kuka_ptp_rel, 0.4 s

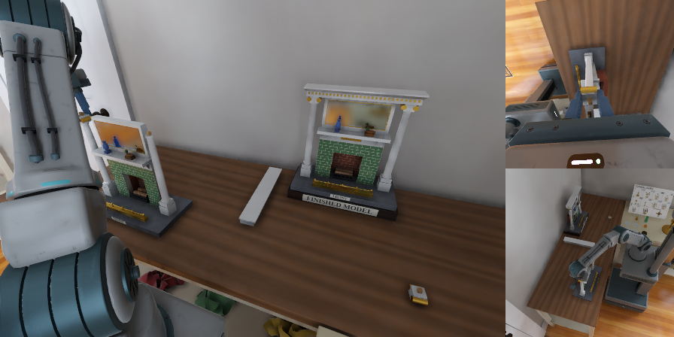R joints -44 41 19 57 -18 94 -27, 429 459 296, -1 -21 -98, 100 -3 0, 27. Torso joints 528. Base. Camera -16 -258 525, 79 33 -52, 37 -93 -2

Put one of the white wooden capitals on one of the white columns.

PTP_REL {A1 0.13, A2 -0.21, A3 0.02, A4 0.54, A5 0.06, A6 -0.41, A7 0.04}
GRIP(37.2)
